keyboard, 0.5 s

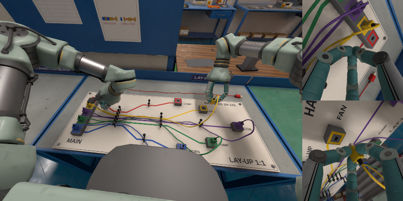R 294 412 367, -9 84 -53, -8 -54 -84, 11, tips 0 -11 144, 15 6 145, -13 5 145. L -242 440 367, -62 77 16, -74 -64 19, 0, tips 0 6 147, 6 -3 147, -5 -4 148. Base. Camera 1341, 0 75 66, 100 0 0

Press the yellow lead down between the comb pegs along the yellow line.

R> a6 f18 w6 x11 L> r11 w1 thumb 0 11 6 index 12 -8 10 middle -14 -9 10
